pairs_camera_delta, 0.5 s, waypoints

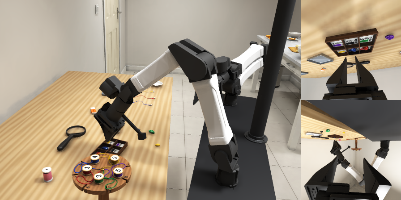R 224 20 1153, -66 51 -55, 71 21 -67, 75. L -154 146 1017, -53 64 56, -44 35 -83, 25. Camera 609, 3 -91 -41

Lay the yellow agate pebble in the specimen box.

R: position x=+0 y=+0 z=+0 | L: position x=+149 y=-7 z=+22 rotation rx=-2.0 ry=+20.9 rz=+7.5
